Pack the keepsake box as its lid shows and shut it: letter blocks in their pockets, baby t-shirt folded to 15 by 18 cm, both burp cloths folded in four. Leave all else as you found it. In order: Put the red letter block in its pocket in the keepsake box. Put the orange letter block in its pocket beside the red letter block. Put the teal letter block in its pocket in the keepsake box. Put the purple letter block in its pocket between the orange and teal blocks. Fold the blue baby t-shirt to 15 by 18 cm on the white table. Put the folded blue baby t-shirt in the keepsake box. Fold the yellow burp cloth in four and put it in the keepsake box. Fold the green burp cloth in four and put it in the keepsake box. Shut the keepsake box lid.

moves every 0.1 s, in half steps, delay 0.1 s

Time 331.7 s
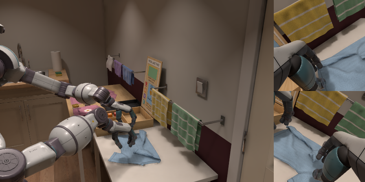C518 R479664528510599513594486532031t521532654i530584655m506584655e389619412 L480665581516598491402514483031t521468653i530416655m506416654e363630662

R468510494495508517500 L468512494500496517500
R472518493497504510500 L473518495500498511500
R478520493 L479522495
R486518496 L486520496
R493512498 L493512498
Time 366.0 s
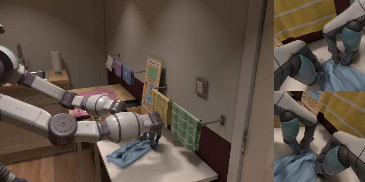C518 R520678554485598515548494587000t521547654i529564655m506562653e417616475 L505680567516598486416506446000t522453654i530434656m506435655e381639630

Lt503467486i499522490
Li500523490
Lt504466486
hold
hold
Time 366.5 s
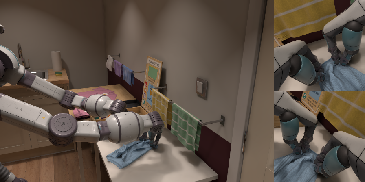C518 R520678554485598514548495588000t522547654i530564656m506562653e417616475 L505680567516598486416506446000t522453654i530435656m506437655e381639630

Li498522490
hold
hold
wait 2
R499498498 L497502499
R496488495 L493490498
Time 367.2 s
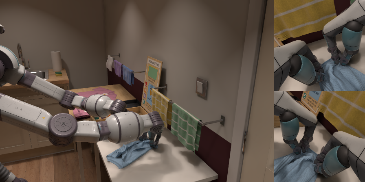C518 R520678554485598514548495588000t522547654i530564656m506562653e417616475 L505680567516598486416506446000t521453654i528435656m506437655e381639630

R494474489 L490476495
R491464486 L487464492
R488458485 L482460489
R483462483 L479462488
R483466481 L478466484e504490505
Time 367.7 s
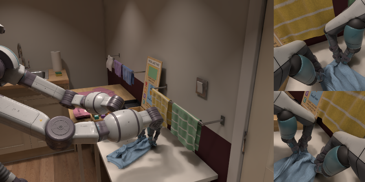C518 R518670551485598514548495587000t522547654i530564655m506562653e417616468 L501672565516598486416506446000t521452654i528435656m506437655e381638631

R482468479 L479468482
R479470476 L478470478
R476474474 L474474475
R475478471 L474476473
R475480471 L473480471
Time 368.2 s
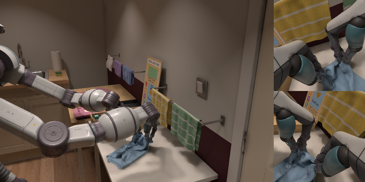C518 R512662545485598514548495587000t522547654i530564655m506562653e414616456 L495664560516598486416506446000t521452654i528435656m506437655e381637631

R473482471e487498451 L472484469
R472482469 L472484469
R472486467 L472486469
R472490467 L472488467e505500490
R470492468 L471494466e502502489
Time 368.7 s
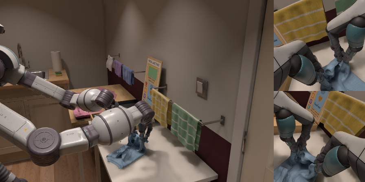C518 R505657537485598515548494587000t522547654i530564655m506562653e410616443 L487659552516598486416506446000t521452654i528435656m506437655e381638629

R470496468 L471496466e502506487
R470500468 L469502466e499510485
R471506466 L470504468e499510485
R472508467 L472508467
R471510470 L472512467
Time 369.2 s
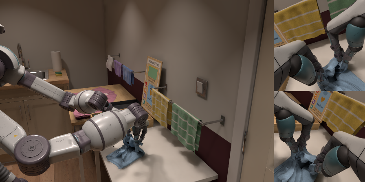C518 R497657528485598515548494587000t522547654i530564655m506562653e404618432 L480659543516598486416506446000t521452654i528435656m506437655e381640626

R470514468 L472516467
R472516469 L472516469
R475520471 L473520471
R476524472 L476524472
R479522476 L479524476
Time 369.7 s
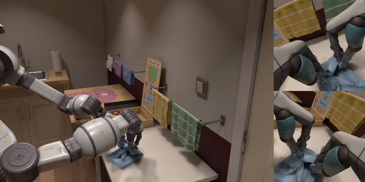C518 R490661520485598515548494587000t522547654i530564655m506562653e398620423 L472663535516598486416506446000t521452654i528435656m506437655e380644621

R483520481 L482520479e495508491
R487516486 L487516486e496504495
R490512491 L492512490e497504497
R494508496 L494508496
hold
